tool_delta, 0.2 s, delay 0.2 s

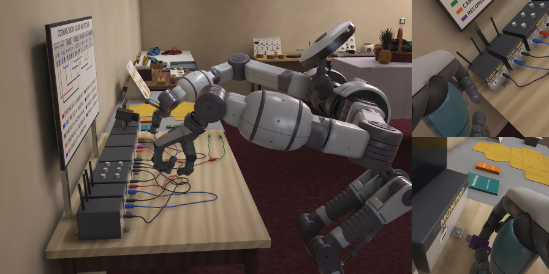R -283 660 2166, -33 94 0, -6 -3 100, 5, tips 24 39 133, 27 74 136, 9 56 78. L -92 471 1130, 0 100 0, 96 0 -29, 6, tips 24 -39 133, 26 -77 135, 9 -55 92. Base. Camera 702, 0 30 95, 100 0 0

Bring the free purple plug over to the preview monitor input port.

R520499523498492501495t503516493i503485492m500500500 L500500500500500500501t500501500i500500500m500500500 B500500500
